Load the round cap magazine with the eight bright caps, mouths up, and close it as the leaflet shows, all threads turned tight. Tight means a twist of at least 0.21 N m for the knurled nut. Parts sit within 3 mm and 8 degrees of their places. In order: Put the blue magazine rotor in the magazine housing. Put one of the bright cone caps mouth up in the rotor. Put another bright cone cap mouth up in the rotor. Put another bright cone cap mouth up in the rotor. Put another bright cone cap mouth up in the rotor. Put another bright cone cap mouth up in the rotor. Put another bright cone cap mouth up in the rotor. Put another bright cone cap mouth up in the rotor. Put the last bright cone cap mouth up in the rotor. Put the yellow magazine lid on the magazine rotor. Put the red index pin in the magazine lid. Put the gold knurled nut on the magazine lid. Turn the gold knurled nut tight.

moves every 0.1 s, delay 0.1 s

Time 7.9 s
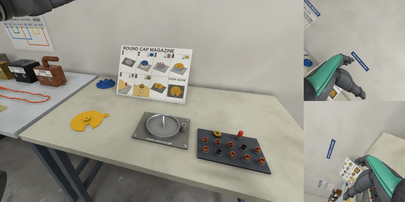C534 R596542309416485553551515585096t515488623i521606624m504606625r487607622l472604602e584602212 L470484331589490545546521414096t515512623i521394624m504394625r487393622l472396602e408574282 E504527

hold
R500497499 L500497499e504499501
R500490499e501491499 L500489498e511495502
R500481499501500500500e501482498 L500480497501500500500e516488501
R500475499e502477498 L500474498e517482500
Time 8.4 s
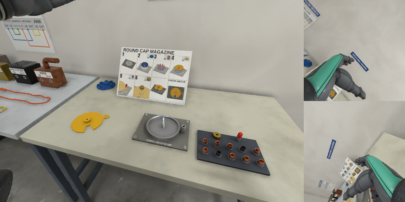C533 R596542310416485553551515585096t515488623i521606624m504606625r487607622l472604602e584603212 L470483331589490545546522414096t515512623i521394624m504394625r487393622l472396602e410575283 E504527

R500473499e503475499 L500473499e516479500
R500475499e503476499 L500475500e514479500
R500479500e501478498 L500479501e511482497
R500481501e500478498 L500482501e510484496
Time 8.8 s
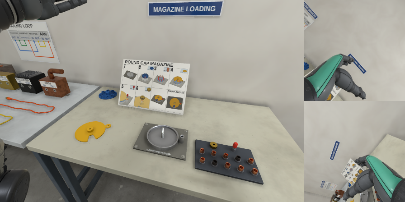C531 R596541314416484552551514585096t515488623i521606624m504606625r487607622l472604602e586604216 L470483335589490545546522414096t515512623i521394624m504394625r487393622l472396602e417577288 E504527

R500480501e501478498 L500481501e511483496
R500481501e500478498 L500482501e512484497
R500487501499500500500e497480497 L501487501e513488494
Re496487497 L500494502499500500500e512495494
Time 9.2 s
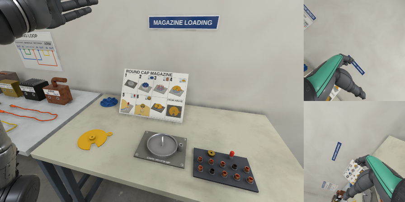C529 R597543317416485552551514585096t515488623i521606624m504606625r487607622l472604602e586604218 L471485338589490545546522414096t515512623i521394624m504394625r487393622l472396602e422580289 E504527

Le508500498
L500501501
hold
hold
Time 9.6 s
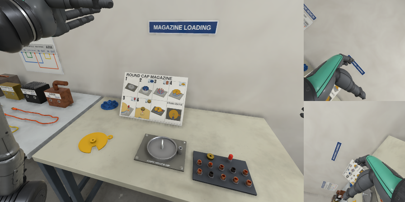C529 R597545318416485553551515585096t515488623i521606624m504606625r487607622l472604602e585604218 L471487339589490545546521414096t515512623i521394624m504394625r487393622l472396602e426582288 E504527

hold
B503504494
B508511481
B514520467
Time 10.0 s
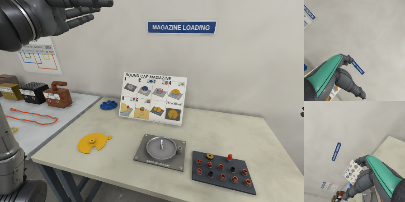C529 R597545318416485553551515585096t515488623i521606624m504606625r487607622l472604602e585604219 L471486339589490545546522414096t515512623i521394624m504394625r487393622l472396602e425582288 E504527

B520527455
B525534443
B529538434
B532541428
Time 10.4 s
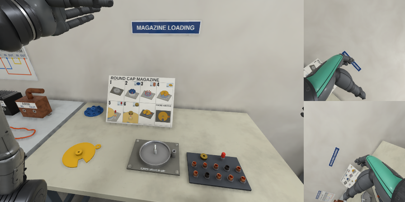C529 R597545318416485553551515585096t515488623i521606624m504606625r487607622l472604602e588604219 L471487339589490545546521414096t515512623i521394624m504394625r487393622l472396602e426582285 E504527

B534543425
B534543425
B532541429
B529538435
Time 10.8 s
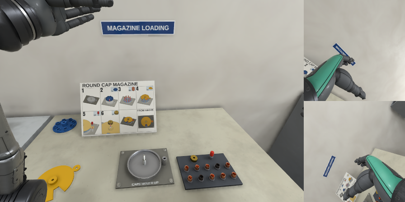C529 R597545318416485553551515585096t515488623i521606624m504606625r487607622l472604602e588604219 L471487339589490545546521414096t515512623i521394624m504394625r487393622l472396602e426582285 E504527

B525534443
B520527454
B514519468
B507510483
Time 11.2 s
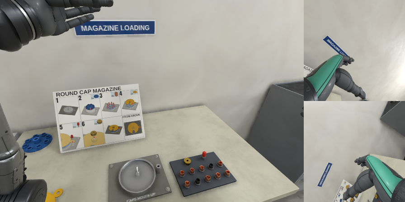C529 R597545318416485553551515585096t515488623i521606624m504606625r487607622l472604602e587604218 L471487339589490545546521414096t515512623i521394624m504394625r487393622l472396602e427582286 E504527

hold
hold
hold
hold
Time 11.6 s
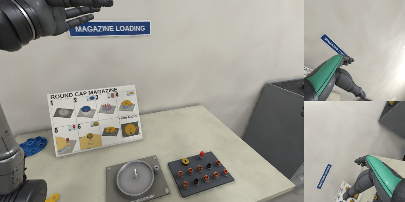C529 R597545318416485553551515585096t515488623i521606624m504606625r487607622l472604602e585604219 L471487339589490545546521414096t515512623i521394624m504394625r487393622l472396602e425582289 E504527

hold
hold
hold
hold
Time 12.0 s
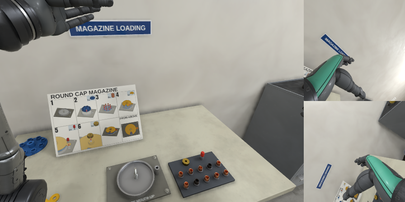C529 R597545318416485553551515585096t515488623i521606624m504606625r487607622l472604602e586604218 L471487339589490545546521414096t515512623i521394624m504394625r487393622l472396602e426582288 E504527

hold
hold
E504509
E514532
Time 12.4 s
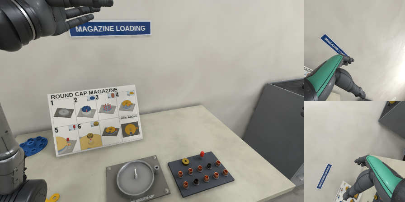C529 R597545318416485553551515585096t515488623i521606624m504606625r487607622l472604602e585604218 L471487339589490545546521414096t515512623i521394624m504394625r487393622l472396602e426582289 E504527

E526560
E535579
E534576
E523552
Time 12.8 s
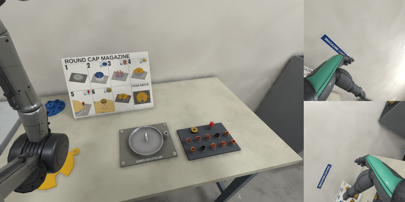C543 R606540309422485561559515579096t515488623i521606624m504606625r487607622l472604602e584598211 L483482344593490535537521409096t515512623i521394624m504394625r487393622l472396602e432576299 E510541

hold
hold
hold
hold
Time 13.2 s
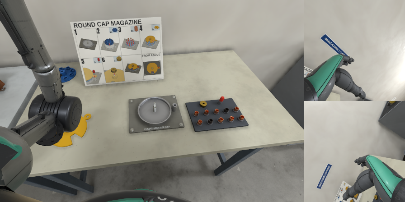C551 R610537305426485566564515575096t515488623i521606624m504606625r487607622l472604602e583596208 L490479347595490530531521407096t515512623i521394624m504394625r487393622l472396602e437574304 E513549

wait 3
Li499500500m500507500r500502500
Li497500500m500533494r500520501l501508504
Li495500500m501555473r501551487l503537506
Li495500500m502550457r502562457l507561486
Lm502526462r502540448l506552460
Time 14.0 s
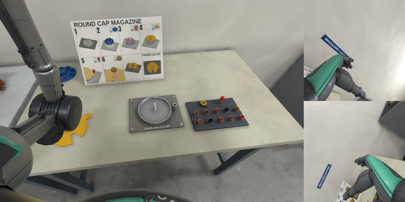C551 R610537305426485566564515575096t515488623i521606624m504606625r487607622l472604602e583596208 L490479347595490530531521407085t515512623i518395624m504430617r488419621l473410608e437574304 E513549

Lm501507479r502514464l504525456
Lm500502493r501501485l500503475
Lm500501495r500500495l500500492
Lm500500496r500499497l501500498
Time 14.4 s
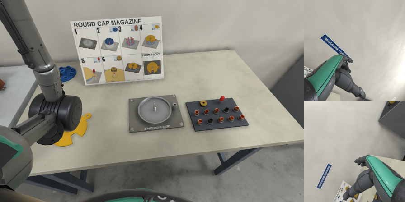C551 R610537305426485566564515575096t515488623i521606624m504606625r487607622l472604602e583596208 L490479347595490530531521407072t515512623i515395624m506456578r490460569l479461565e437574304 E513549

Ll501500498
Lr500500499
Ll500500498
Ri499500500m500496500 Ll500500498
Ri497500500m500476497r500484501l500495502
Ri496500500m501450480r500456492l502471507
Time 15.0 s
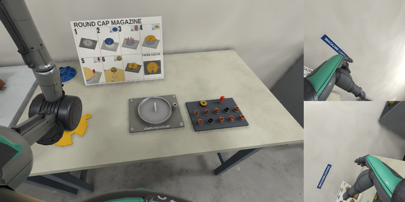C551 R610537305426485566564515575096t515488623i521606624m504605625r487607622l472604602e583596208 L490479347595490530531521407072t515512623i515395624m506456574r490460566l479461561e437574304 E513549

Ri495500500m502446456r502439465l506443491
Rm502467457r503454448l507443463
Rm501489475l504469455
Rm500498493l501493468
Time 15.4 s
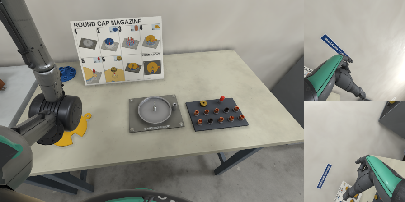C551 R610537305426485566564515575073t515488623i515605624m506546585r489543588l478545592e583596208 L490479347595490530531521407072t515512623i515395624m506456574r490460566l479461560e437574304 E513549

Rm500499495l500500490
Rr500501496l501500496
Rr500501496
hold
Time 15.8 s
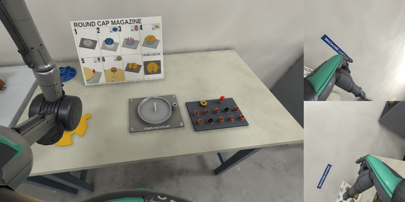C551 R610537305426485566564515575072t515488623i515605624m506544575r490540569l479538562e583596208 L490479347595490530531521407072t515512623i515395624m506456574r490460566l479461560e437574304 E513549

hold
hold
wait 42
R499507506498502497500t500502501i500494502 L495506505499499501500t500498501i500506502
R497515513496504493500t500507502i500487502 L489514511498497503500t500493502i500513502
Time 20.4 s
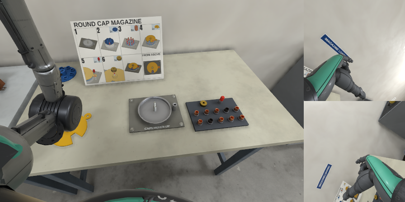C551 R610538305426485566564515575072t515488623i515605624m506544574r490540566l479539560e583596208 L489479347595490530531521407072t515512623i515395624m506456574r490460566l479461560e437574304 E513549

R495522520493506490500t500512501i500484501 L483521517497496504500t500488501i500516501
R493527523491508488500t500513501i500489500 L478525521497495505500t500487501i500511500
R491531524490509488500i500491500 L475531524496495506500i500509500
R489533524489509488500i500488500 L472534526495494507500i500512500
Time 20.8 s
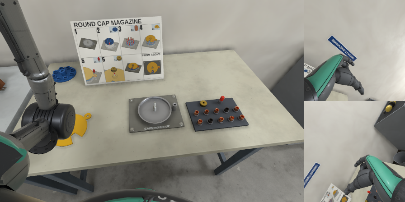C551 R608549314432504573573512567049t515502626i515588626m506544574r490540566l479539560e583595207 L482489355593498536536520409051t515500625i515412626m506456574r490460566l479461560e432578300 E513549

R486533523489510487500t500504499i500489500 L470535527495494507500i500511500
R483533522488510487500t500508499i500489499 L470536526495493507500t500498498i500504500
R481534520487509489500t500509500i500489500 L469536525495493507500t500493499i500503500
R479534519487509489500t500509500i500495500 L468536524495493507500t500490500
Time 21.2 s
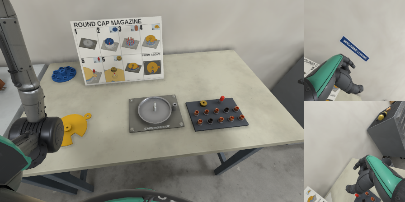C551 R602564324445528579583508555035t515509625i515574625m506544574r490540566l479539560e582596206 L469505366589510544542517411041t515495625i515422626m506456574r490460566l479461560e424583292 E513549

R477534518487510489500t500510500i500495500 L468537523494493507500t500489500
R476533516486510489500t500510500 L468537521494493507500t500491499i501511498m500500499r500500499l500500499
R474533514486509490500t500511500 L467537519494493507500t500501500i500500499m501500500r500499500
R473532513486509491500t500508498i501489497m500500499r500500499l500500499 L466537518494493506500t500499500i500498500m500500501r500500501
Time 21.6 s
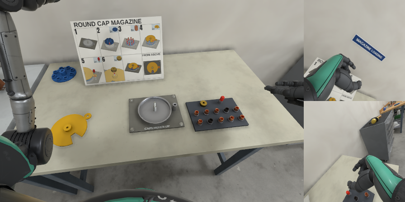C551 R593579331462550578591504542020t515521625i515568625m506543574r490540566l479539560e576599211 L455521376583523551549514414025t515482624i516429625m506456574r490460566l479461560e418586285 E513549

R474531514485509492500t500502500i500499500m500500501r499500500 L466537518494494506500m500500501r500500501
R477529516486508492500t500505499i500497500m500500501r500500499e490503525 L465537518494494506500
R483525517490506494500t501515496i501490497m500500498r500500498l500501498e503499520 L465537517493493506500
R491520516495503497500t500502500i499500500m500500499r500500501l500501500e505498515 L465537515493493506500
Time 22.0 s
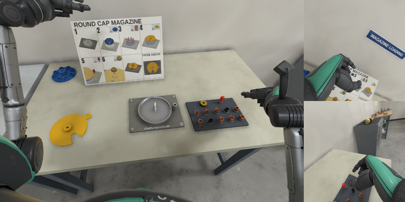C551 R583593338478568569595501530011t515528624i516563625m506543574r490540566l479539559e569602220 L440538384575535556556512418027t515483624i515425625m506456575r490460566l479461559e414588280 E513549

R497511510498501499500t500495501i499507501m500500501r500500501l500500501 L464536513493493506500
L463536511493493506500
Rm500500501 L463536510494493506500
L462537510493493505500
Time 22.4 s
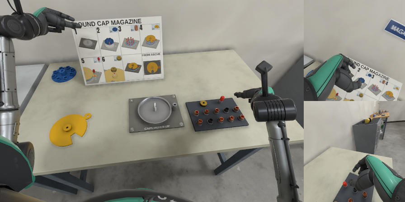C551 R581597341480571568596500528013t515527624i515567625m506543575r490540566l479539560e570601224 L424554390566547559563508423027t515483624i515425625m506456575r490460566l479461559e410588276 E513549

L462537509493493505500
L462537508493493505500
L462537507493493505500
L461535506493493505500
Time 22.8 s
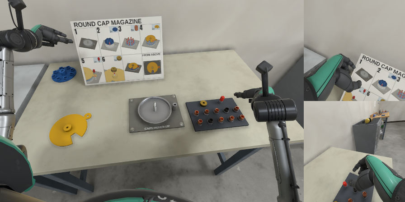C551 R582597341480571568596500528014t515526624i515567625m506543575r490540566l479539560e570601224 L407570394557557559570505428027t515483624i515425625m506456575r490460566l479461559e407587273 E513549

L461536504492493505500
L461536503492493505500
L460536502492493505500
L460535501492493504500
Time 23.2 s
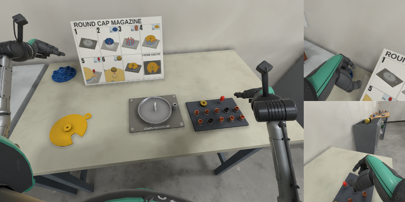C551 R582597341480571568596500528014t515526624i515567625m506543575r490540566l479539560e570601224 L389586395547567557576503435027t515483624i515425625m506456575r490460566l479461559e405585273 E513549

L460535500493493504500
L461535500493493504500
L468535502494494504500
L476534506496496503500
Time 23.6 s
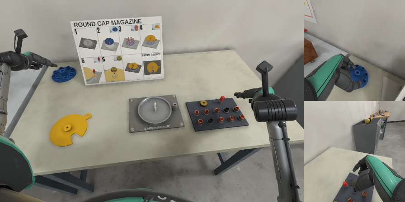C551 R582597341480571568596500528014t515526624i515567625m506543575r490540566l479539560e570601224 L372602396538576554582500442027t515483624i515425625m506456575r490460566l479461559e402582276 E513549

L489529509
L500522511499499501500
L504512508
L502503503
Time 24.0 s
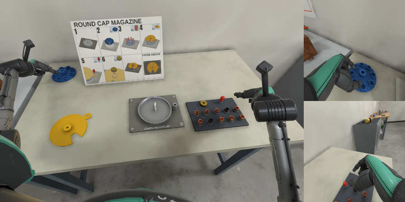C551 R582597341480571568596500528014t515526624i515567625m506543575r490540566l479539560e570601224 L368614399535578552583500444027t515483624i515425625m506456575r490460566l479461559e404580281 E513549

hold
hold
hold
L500506507
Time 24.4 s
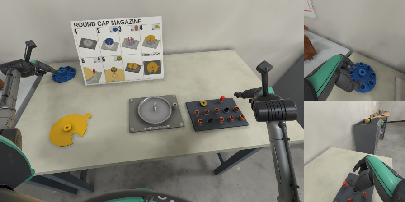C551 R582597341480571568596500528014t515526624i515567625m506543575r490540566l479539560e570601224 L368614400535578552583500444027t515483624i515425625m506456575r490460566l479461559e404580282 E513549

L499512514
L501516518
L503518518
L505516514
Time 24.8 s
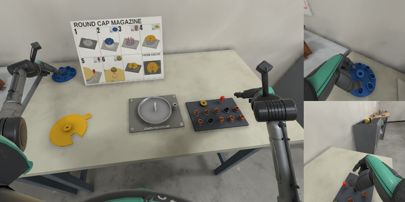C551 R582597341480571568596500528014t515526624i515567625m506543575r490540566l479539560e570601224 L369619405535578552583500444027t515483624i515425625m506456575r490460566l479461559e406577288 E513549

L505512509
L503507504
hold
hold
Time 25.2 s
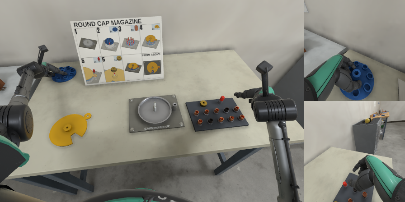C551 R582597341480571568596500528014t515526624i515567625m506543575r490540566l479539560e570601224 L370624409535578552583500444027t515483624i515425625m506456575r490460566l479461559e409572294 E513549

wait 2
Lt500494500i500504500
hold
Li500504500
Lt499496500i499504500
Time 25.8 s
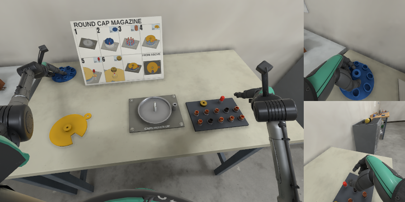C551 R582597341480571568596500528014t515526624i515567625m506543575r490540566l479539560e570601224 L370624409535578552583500444021t516478624i516428625m506456575r490460566l479461559e409572294 E513549

Lt499496500i499504500
Lt500496500i500505500
Lt500496500i500505500
Lt500499500i500501500
Lt501492498i501508498m500500499r500500499
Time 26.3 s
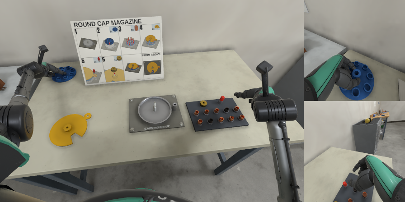C551 R582597341480571568596500528014t515526624i515567625m506543575r490540566l479539560e570601224 L370624409535578552583500444013t515473624i515433625m506456574r490460566l479461559e409573294 E513549

Lt501484495i502516495m500500497r500500497l500500498
Lt502478493i503521493l501500497
Lm500500497r500500497
L500495498i503521493m500500497r500500497l501499497
L498487495m500500497r500500497
L494482486m500500497r500500497l500500498
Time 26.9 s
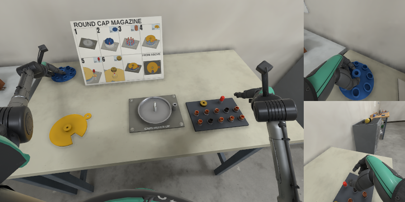C551 R582597341480571568596500528014t515526624i515567625m506543575r490540566l479539560e570601224 L370623408535578552583500444012t515472624i515434625m506456570r490460562l479461555e409573293 E513549

L489482474m500500497r500500497l500500498
L486486463500500499500e480517459
L484489455m500500497r500499497l500499498
L491492451
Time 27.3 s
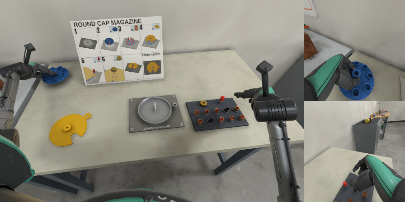C551 R582597341480571568596500528014t515526624i515567625m506543575r490540566l479539560e570601224 L365616396534578552584500445012t515472624i515434625m507456567r490460559l479460553e403579281 E513549

L504492450500500499500m500500497
L521492456500499499500m500499498r499499499l500499499
L536492466500498499500
L546493473500497499500
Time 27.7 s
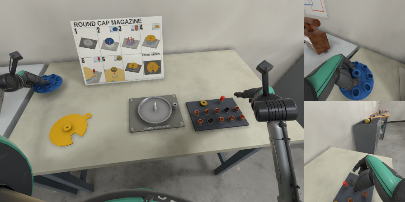C551 R582597341480571568596500528014t515526624i515567625m506543575r490540566l479539560e570601224 L369613377534578553584500446012t515472624i515434625m507456563r490459557l478459551e400587260 E513549

L550494477500497500500r500498499l500499500
L551494479500497500500
L552494480500498499500
L553494481500498499500
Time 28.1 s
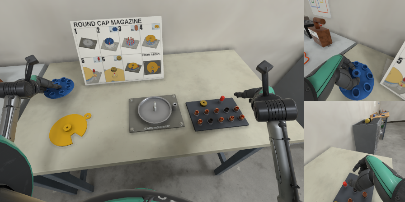C551 R582597341480571568596500528014t515526624i515567625m506543575r490540566l479539560e570601224 L390610367531578555587501451013t515472624i515434625m507455563r490457556l478458551e410595248 E513549

L553494482500497499500e527510484
L553494483500497499500e527508486
L553494484500497500500e518505487
L553494484500498500500e508502489
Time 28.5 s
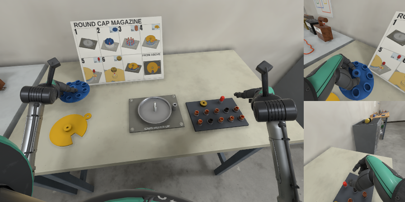C551 R582597341480571568596500528014t515526624i515567625m506543575r490540566l479539560e570601224 L412608359528578556589500455013t515472624i515434625m507455563r490457556l478458551e422600240 E513549

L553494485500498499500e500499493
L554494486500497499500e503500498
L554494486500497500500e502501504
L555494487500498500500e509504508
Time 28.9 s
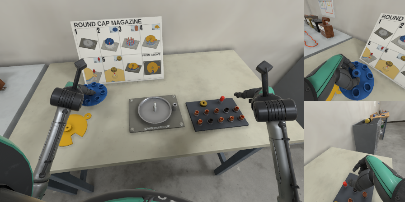C551 R582597341480571568596500528014t515526624i515567625m506543575r490540566l479539560e570601224 L434605353526577558591500459013t515472624i515434625m507455563r490457556l478458551e424600237 E513549

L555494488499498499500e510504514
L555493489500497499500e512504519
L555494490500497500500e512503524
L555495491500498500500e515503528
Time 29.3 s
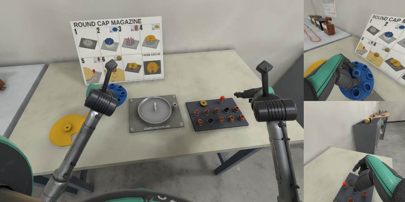C551 R582597341480571568596500528014t515526624i515567625m506543575r490540566l479539560e570601224 L456603347523577559593500464013t515472624i515434625m507455563r490457556l478458551e428602242 E513549

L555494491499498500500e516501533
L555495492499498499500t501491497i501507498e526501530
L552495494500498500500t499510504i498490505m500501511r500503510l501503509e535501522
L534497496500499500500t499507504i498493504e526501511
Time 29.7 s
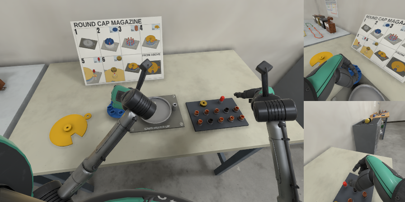C551 R582597341480571568596500528014t515526624i515567625m506543575r490540566l479539560e570601224 L479601344521577560595500467000t516459621i517448622m507455563r490457556l478458551e436603254 E513549

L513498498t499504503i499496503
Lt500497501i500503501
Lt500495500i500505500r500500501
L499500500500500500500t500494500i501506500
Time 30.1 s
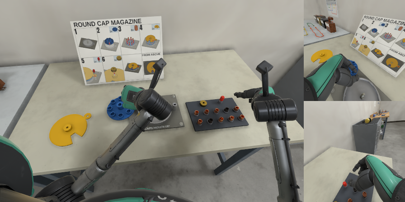C551 R582597341480571568596500528014t515526624i515567625m506543575r490540566l479539560e570601224 L485600343520577560595500468000t515463625i516443626m507456574r490460566l479461560e443603257 E513549

R501499499 L498500499t500504500i500496500
R502494496 L492502495501498499500t500511500i499489499
R502489493 L483505491502497498500t500517500i499484499
R501487493 L475506487502496497500t500517500i499483500
